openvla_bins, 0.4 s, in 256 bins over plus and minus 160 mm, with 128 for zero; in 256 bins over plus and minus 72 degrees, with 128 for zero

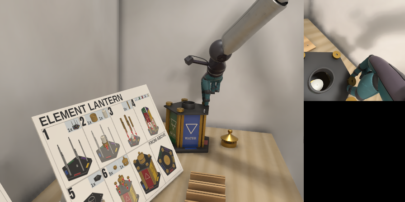R 210 1 1123, -3 96 26, 1 -26 97, 12, tips 15 25 125, 16 60 127, 7 45 71, -10 42 64, -21 41 57. Base. Camera 1255, 3 -96 -26

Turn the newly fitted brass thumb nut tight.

128 128 128 128 128 128 50 123 116 130 130 139 131 128 128 128 128 128 128 128 128 128 128 128 128
